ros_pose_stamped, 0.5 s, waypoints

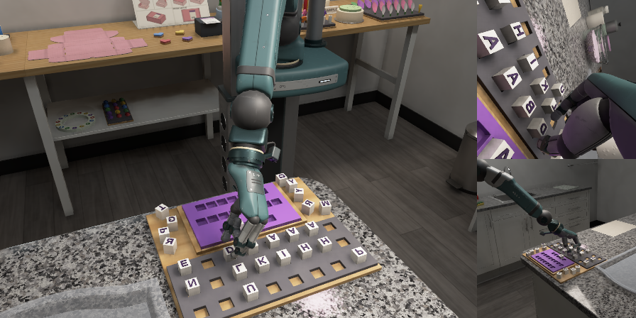R 642 -333 48, 3 -47 -88, 100 6 0, 15, tips 15 26 125, 15 68 125, 6 44 74. Base. Camera 1143 -484 561, -80 26 -54, 31 95 0
pose: {position: {x: 0.6421, y: -0.3330, z: 0.0484}, orientation: {x: 0.665, y: 0.706, z: -0.168, w: 0.178}}
gripper: {position: 0.0153}
thumb: {thumb_x: 0.0149, thumb_y: 0.0256, thumb_z: 0.1248}
index: {index_x: 0.0151, index_y: 0.0684, index_z: 0.1253}
middle: {middle_x: 0.0061, middle_y: 0.0436, middle_z: 0.0741}
base: {forward: 0.0000, left: 0.0000, turn_left: 0.000}

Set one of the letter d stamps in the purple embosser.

pose: {position: {x: 0.6414, y: -0.3328, z: 0.0341}, orientation: {x: 0.659, y: 0.709, z: -0.172, w: 0.185}}
gripper: {position: 0.0135}
thumb: {thumb_x: 0.0148, thumb_y: 0.0287, thumb_z: 0.1248}
index: {index_x: 0.0151, index_y: 0.0657, index_z: 0.1253}
middle: {middle_x: 0.0061, middle_y: 0.0439, middle_z: 0.0739}
